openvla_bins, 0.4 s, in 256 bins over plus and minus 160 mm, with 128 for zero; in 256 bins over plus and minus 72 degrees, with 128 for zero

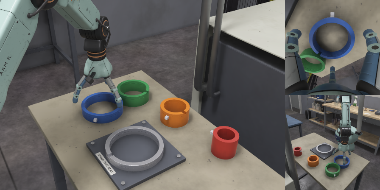R -146 1 1125, 1 83 56, -76 -35 54, 142, tips 0 -89 142, 77 44 143, -77 45 143. Camera 1539, 0 -83 -55

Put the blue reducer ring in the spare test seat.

129 135 132 128 128 128 255 128 128 128 128 128 128 128 128 128
